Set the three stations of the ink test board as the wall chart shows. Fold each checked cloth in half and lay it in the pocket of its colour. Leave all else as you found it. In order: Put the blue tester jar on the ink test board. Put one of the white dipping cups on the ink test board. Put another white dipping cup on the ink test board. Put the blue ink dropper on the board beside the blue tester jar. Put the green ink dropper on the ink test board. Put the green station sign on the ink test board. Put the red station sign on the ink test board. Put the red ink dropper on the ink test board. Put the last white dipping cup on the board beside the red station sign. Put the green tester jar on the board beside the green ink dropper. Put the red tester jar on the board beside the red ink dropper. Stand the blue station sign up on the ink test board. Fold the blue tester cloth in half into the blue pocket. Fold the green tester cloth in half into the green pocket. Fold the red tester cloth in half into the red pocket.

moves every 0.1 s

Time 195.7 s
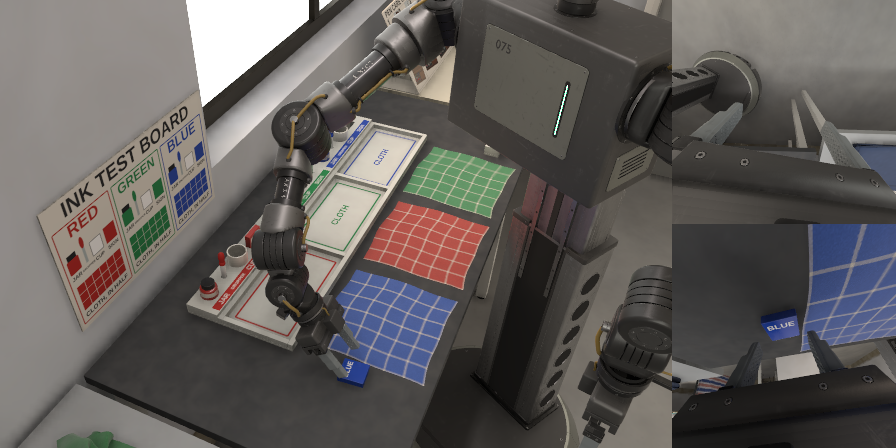C540 R507757449554582480534500594064e484663512 L598714383500600500442500419110e644617355

R500506500
R499506500
R500507500
R500506500
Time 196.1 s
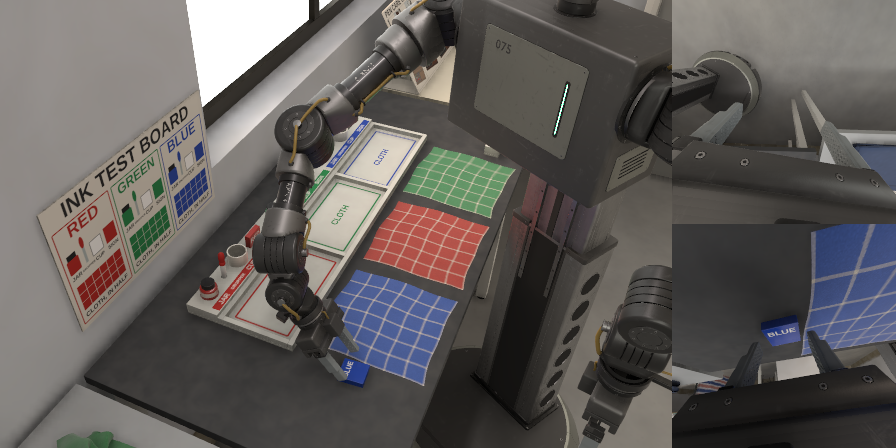C540 R507759449554582480534500594064e485665511 L598714383500600500442500419110e644617355

R500506500
R500506500
R500507500
R500507500
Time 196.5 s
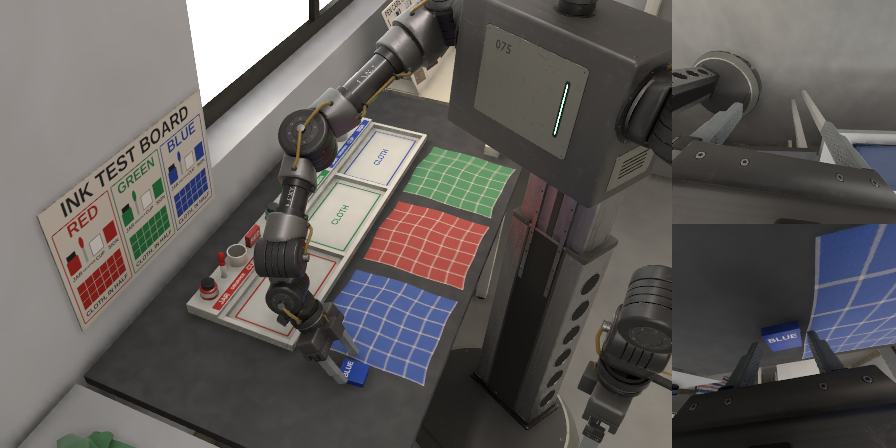C540 R507762449554582480534500594064e487666510 L598714383500600500442500419110e644617355

R500506500
R500504500
R500503500
R500503500
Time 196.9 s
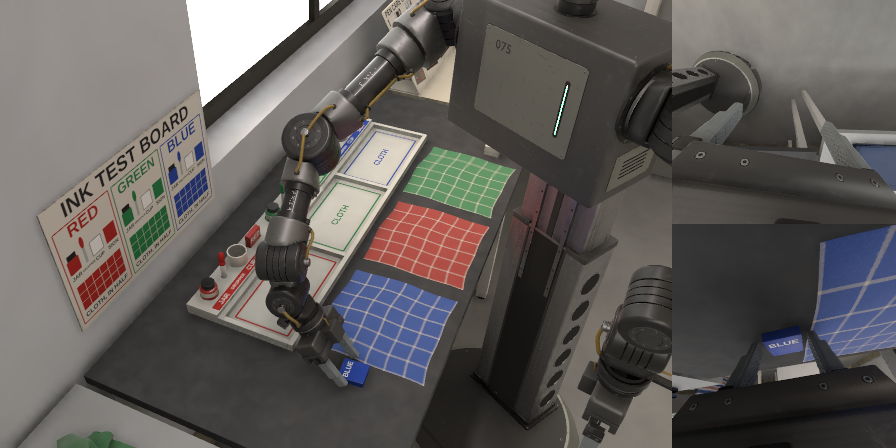C540 R507764448554582480534500594064e488667509 L598714383500600500442500419110e644617355

hold
hold
R500500501
hold
hold
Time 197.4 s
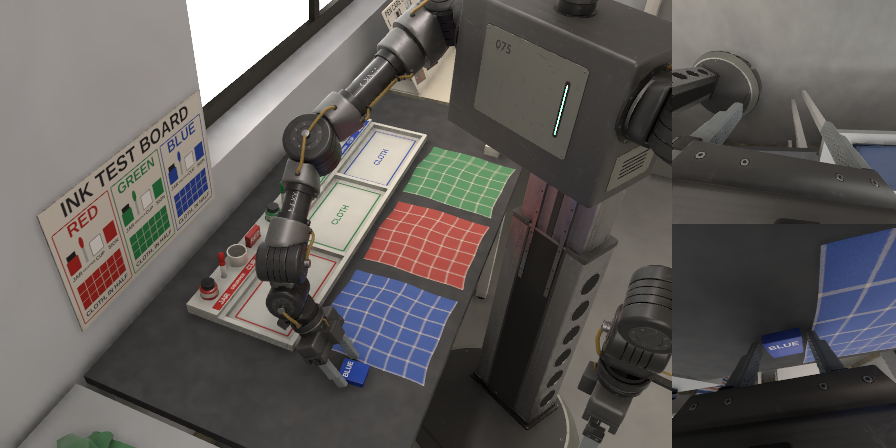C540 R507764449554582480534500594064e489667508 L598714383500600500442500419110e644617355

R500500500500500500491
hold
hold
hold
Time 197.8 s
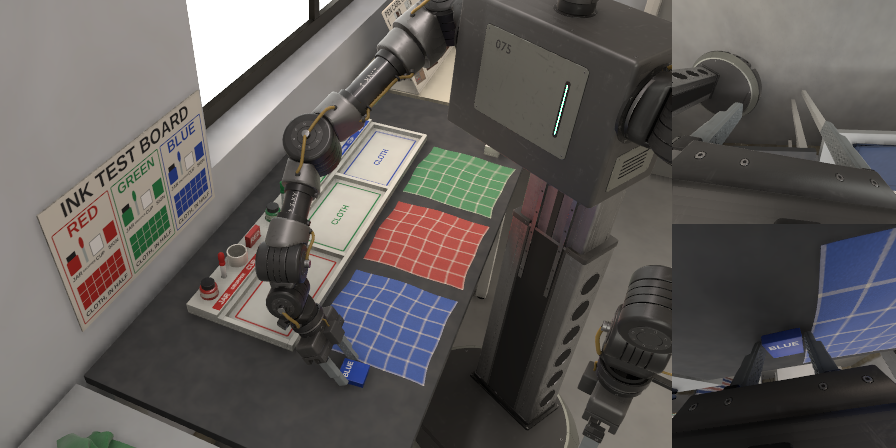C540 R507764449554582480534500594055e489667508 L598714383500600500442500419110e644617355

R500500500500500500491
hold
R500500500500500500491
hold
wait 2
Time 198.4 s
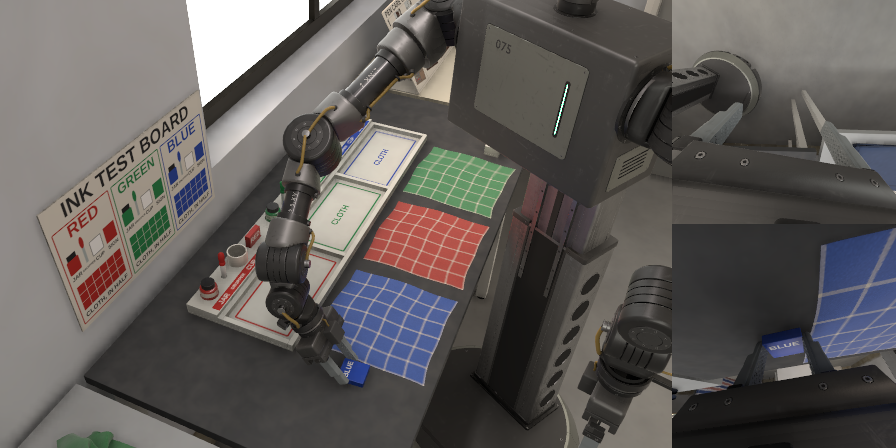C540 R507764449554582480534500594049e489667508 L598714383500600500442500419110e644617355

R500497500
R500493500
R500489500
R500485501
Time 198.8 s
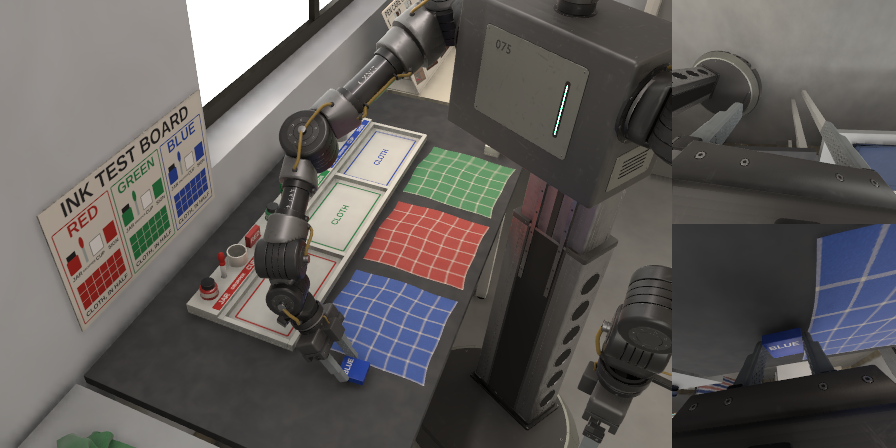C540 R507761448554582480534500594049e487666510 L598714383500600500442500419110e644617355

R500481501500499502500
R499478501501498504500
R498475503501496507500
R496473507502495511500
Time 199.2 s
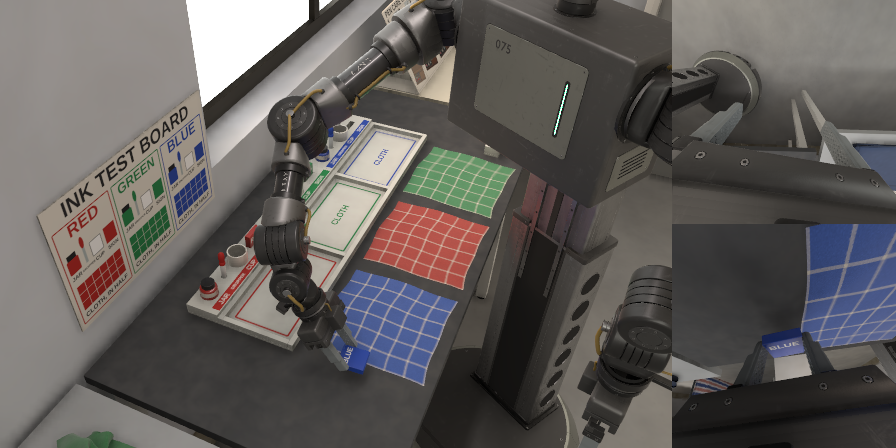C540 R506753449548586483531501595049e482661513 L598714383500600500442500419110e644617355

R493474514503494513500
R490477521504494514500
R487483528504493515500e484476513
R486488532503493515500e485479513
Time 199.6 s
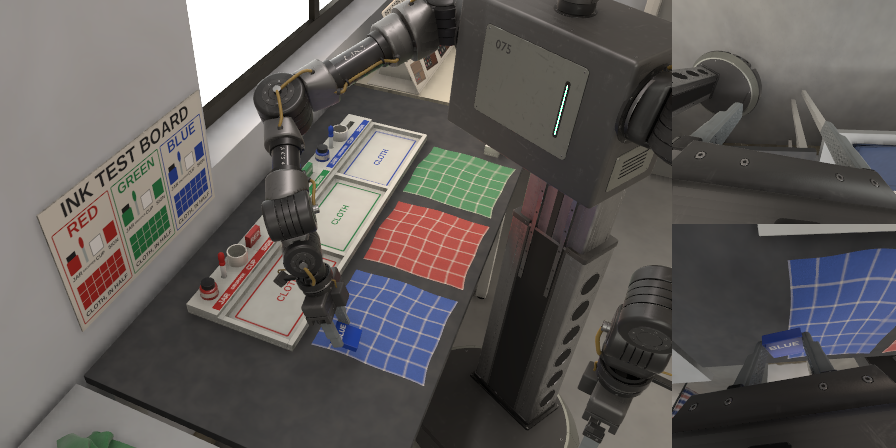C540 R502744458531595491522502597049e475652518 L598714383500600500442500419110e644617355

R485493534503493515500e487482515
R485495534503494514500
R485496534504494515500
R485496533503494515500
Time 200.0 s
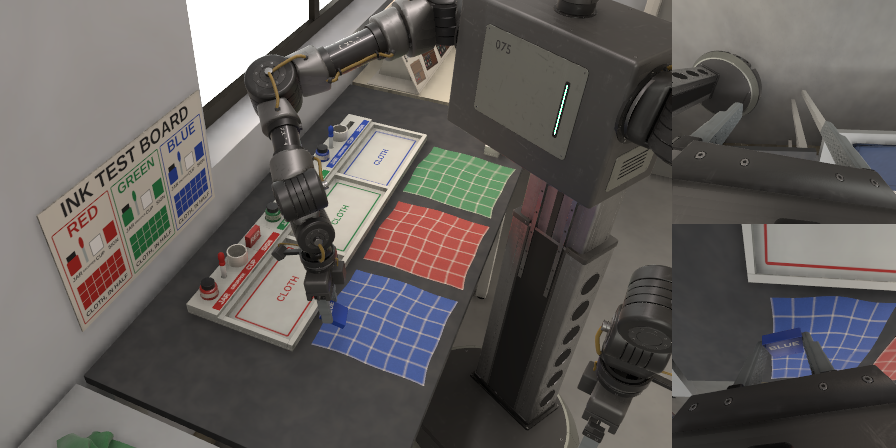C540 R496742471512599496513502599049e470646524 L598714383500600500442500419110e644617355

R487496530503494513500
R489496524503495510500
R493498514502497506500
hold
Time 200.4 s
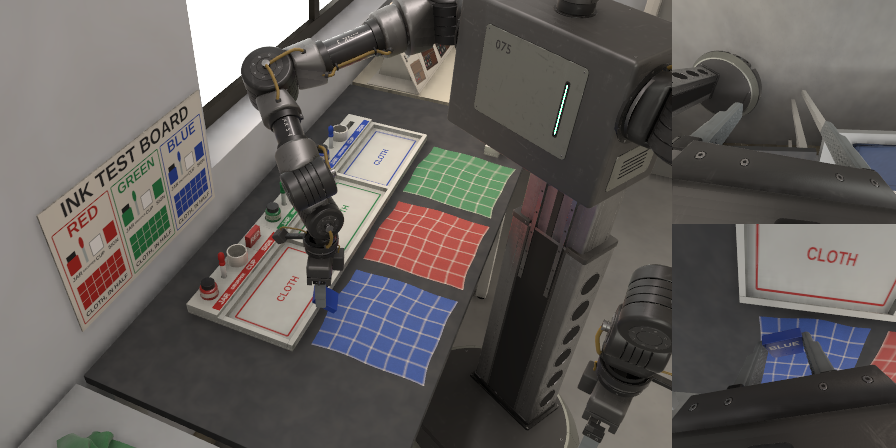C540 R493741479501600500508500600049e468643527 L598714383500600500442500419110e644617355

R500500501
hold
hold
B499500497
B496500487
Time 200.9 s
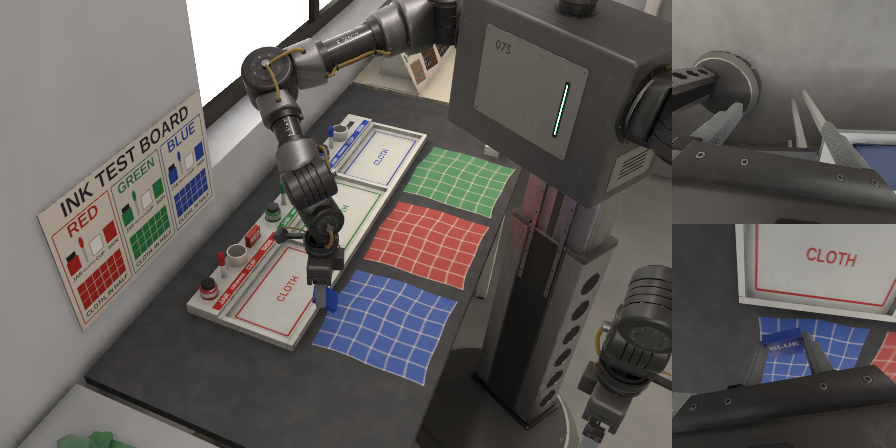C540 R493741480500600500508500600049e469643528 L598714383500600500441500419110e644617355

B492500472
R500500502 B488500458
L499499502 B485501446
R500500503 L499499502 B482501435
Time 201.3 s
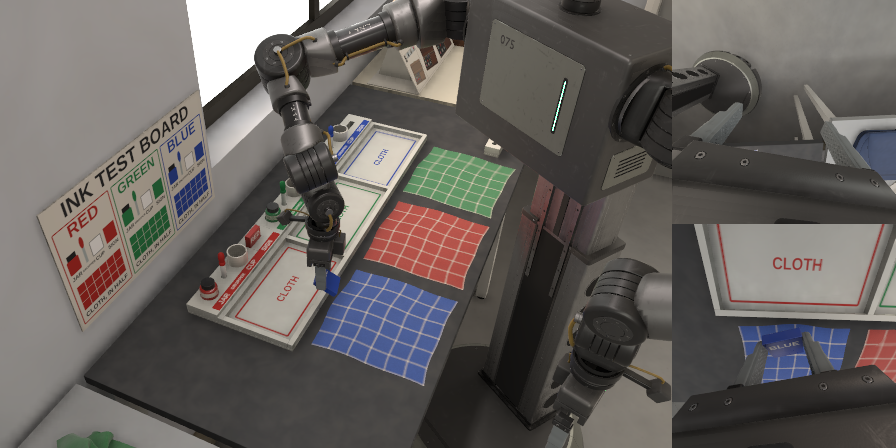C540 R494741495500600500519500598049e475643546 L587714388500600500433500426110e630617355

L499499502 B480501429
B479501426
R501499501500501501500 B478502424
B479502426
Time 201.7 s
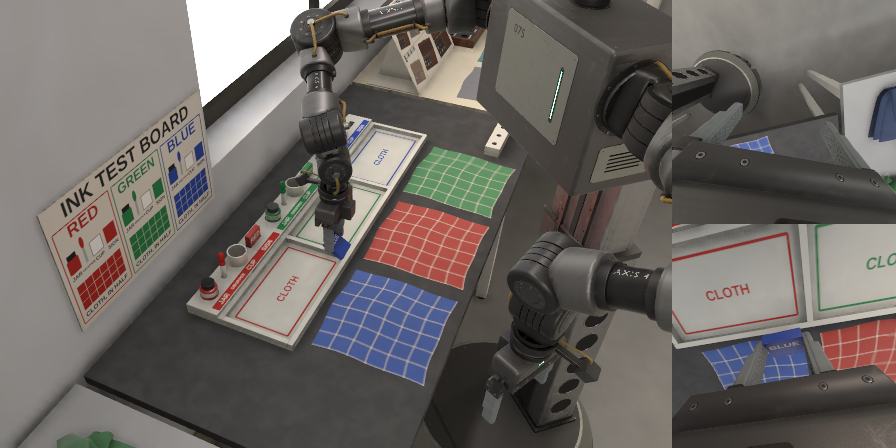C540 R500741525500600500540500592049e493643578 L568714400500600500419500442110e603617358

B480501431
B483501441
R500500498 B486501451
B489501462
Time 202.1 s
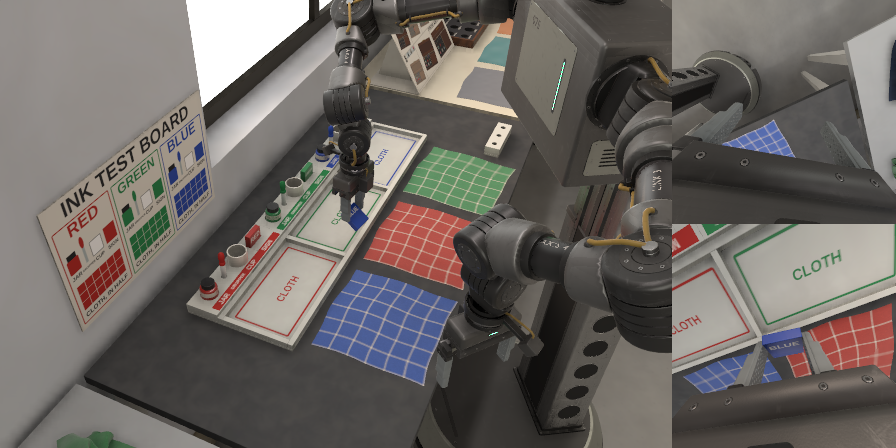C540 R511741548499600500556501583049e513643602 L555714413500600500409500458110e581617365

L500501498 B493500477
R499500499
R499500498500499499500 L501500498
hold
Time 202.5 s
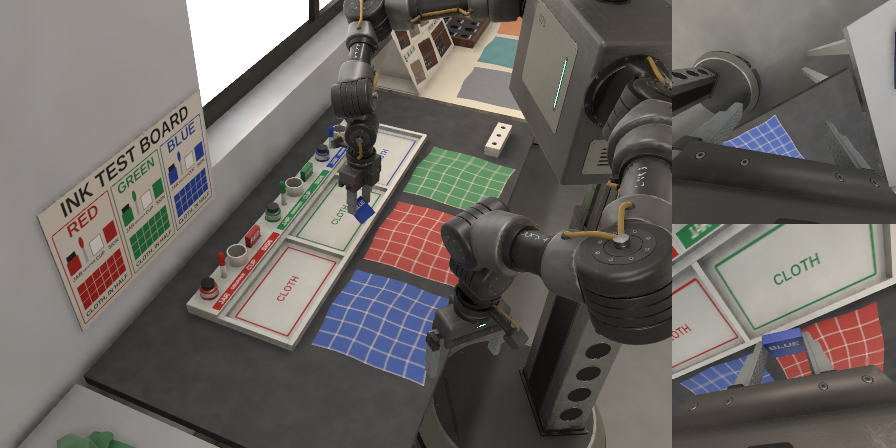C540 R514741553500600500560500580049e518643606 L553714416500600500408500462110e577617367

hold
hold
hold
R501500505500500501500
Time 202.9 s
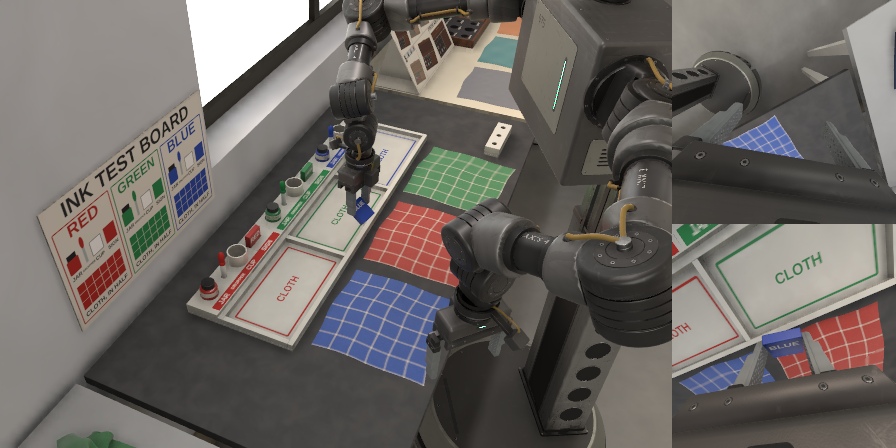C540 R514741552500600500559500581049e518643606 L553714415500600500408500462110e577617367

R502500510501500502500
R503500517502499503500
R505500523503499505500
R506500530504498506500
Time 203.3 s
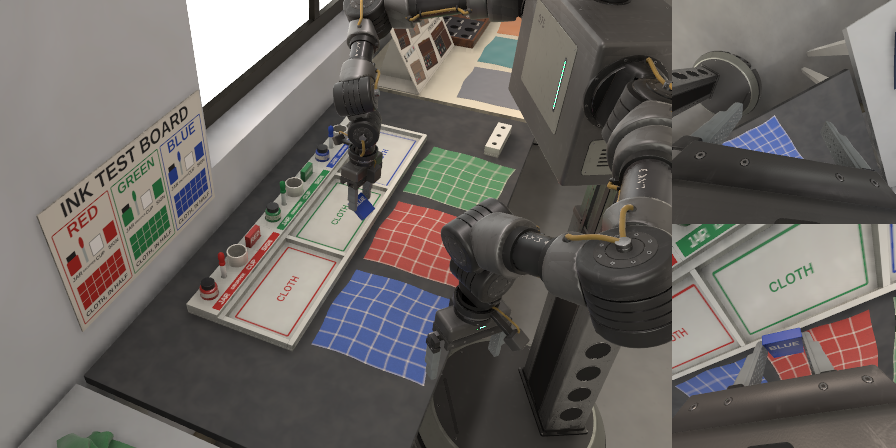C540 R515741558496600502558501581049e519643610 L553714415500600500408500462110e577617367

R507500535504498507500
R508499539505498508500
R509499542505499509500
R509499543505498509500
